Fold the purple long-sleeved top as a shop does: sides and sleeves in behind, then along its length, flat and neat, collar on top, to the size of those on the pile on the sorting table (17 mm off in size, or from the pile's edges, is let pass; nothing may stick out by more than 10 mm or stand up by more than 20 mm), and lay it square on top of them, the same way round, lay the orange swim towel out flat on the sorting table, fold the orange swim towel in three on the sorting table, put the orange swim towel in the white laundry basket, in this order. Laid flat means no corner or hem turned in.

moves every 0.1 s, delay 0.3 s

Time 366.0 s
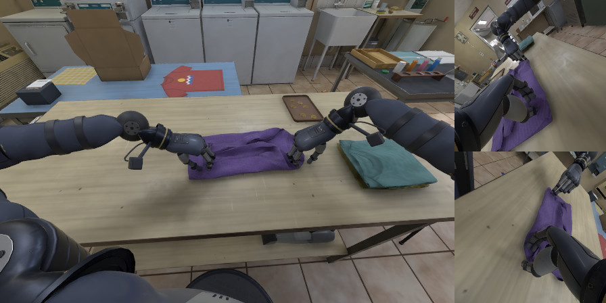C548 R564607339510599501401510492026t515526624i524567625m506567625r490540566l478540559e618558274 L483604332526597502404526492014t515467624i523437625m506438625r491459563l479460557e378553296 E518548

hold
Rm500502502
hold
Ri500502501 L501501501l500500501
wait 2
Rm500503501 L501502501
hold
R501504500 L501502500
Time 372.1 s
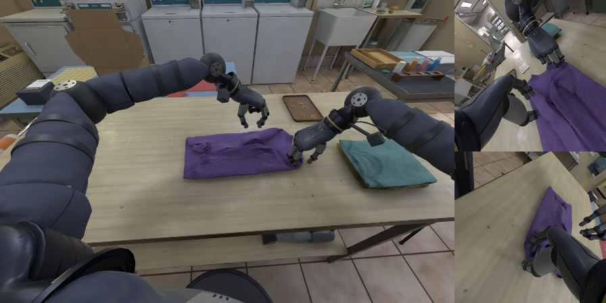C548 R564607339510599501401510492027t515526624i524568625m506568625r490540566l478540559e618558274 L524590367511599501401511491029t515475624i523431625m506431625r491460566l479461560e423550333 E518548

L528504510e533498505
R501504500 L527504509501500501500e530501503
L525504509501500501500e530500502
R501505500 L524505509500500502500e529501500
Ri500501501 L522506508
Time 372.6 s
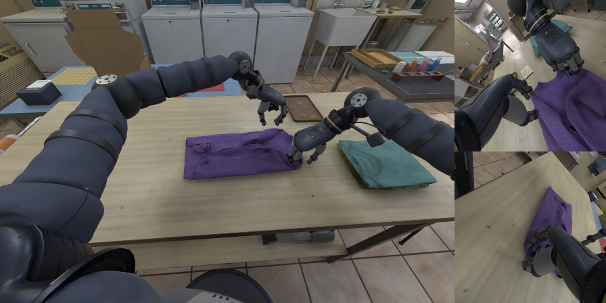C548 R564607339510599501401510492027t515526624i524568625m506568625r490540566l478540559e618558274 L542592373508600500401508492029t515475624i523431625m506431625r491460566l479461560e441548338 E518548

L522508507500500502500
L519512507
Rm501502502 L515520506500500502500
L509527504
L504524502
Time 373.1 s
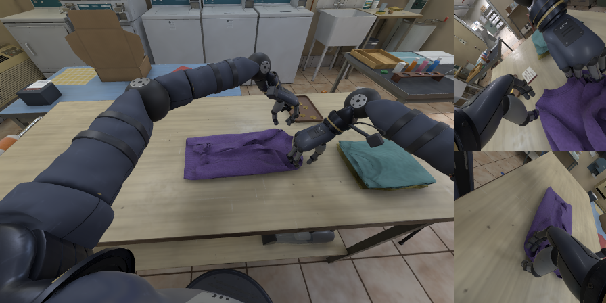C548 R564607339510599501401510492027t515526624i524568626m506568625r490540566l478540559e618559274 L554595376505600500400505492029t515475624i523431625m506431625r491460566l479461560e458550338 E518548

L501517501
R501505500 L500509501
Rm500503501
hold
hold
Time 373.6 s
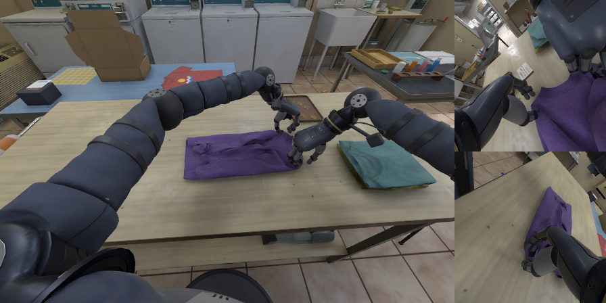C548 R564607339510600501401510492027t515526624i524568626m507568626r490540566l478540559e618559274 L557606378504600500400503492029t515475624i523431625m506431625r491460566l479461560e464556336 E518548

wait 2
Ri501501500m500502501 L501501501
hold
L501501501
Ri500501500
Rm499502500
hold
R501504500500499501500
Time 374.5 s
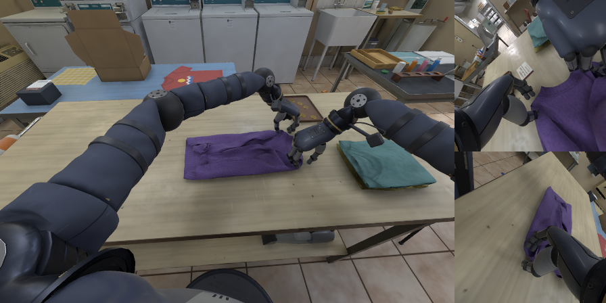C548 R564607339510599501401510492027t515526624i524568625m507568626r490540566l478540559e618559274 L557606378504600500400504492029t515475624i523431625m506431625r491460566l479461560e465556336 E518548

R501504500500499504500m500502501
R502504500499500505500i500501500
R502504500499500505500 Lt500500501
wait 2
R500503500
hold
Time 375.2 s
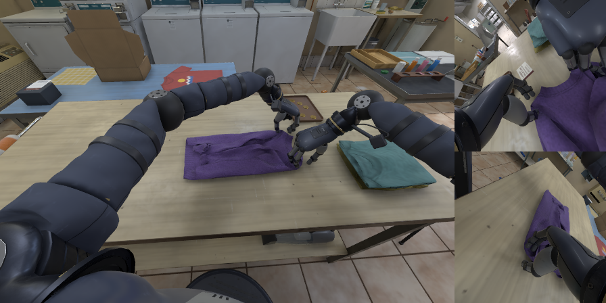C548 R564608339504600500400504492027t515526624i524568625m506568625r490540566l478540559e619561273 L557606378504600500400504492029t515476624i523431625m506431625r491460566l479461560e465556336 E518548

Rm501502501 Lt499499499
hold
R500502500i500500501 L500502500
Rm500502502
L500502501
L500502501
hold
L500502500t501500500
hold
